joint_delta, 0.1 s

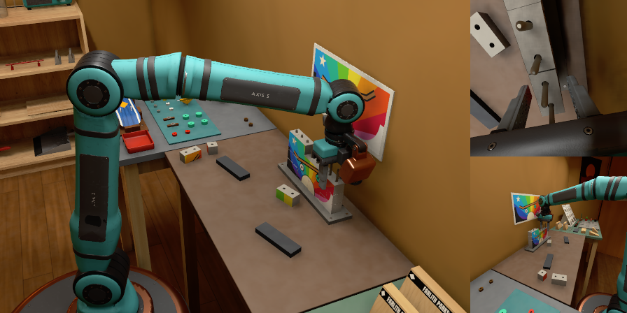R joints 31 3 97 0 80 69, 601 -319 92, 0 0 -100, 99 -17 0, 50. Camera -141 -1042 801, 45 72 -53, 85 -53 0

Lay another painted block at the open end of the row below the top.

R500499497500503500500
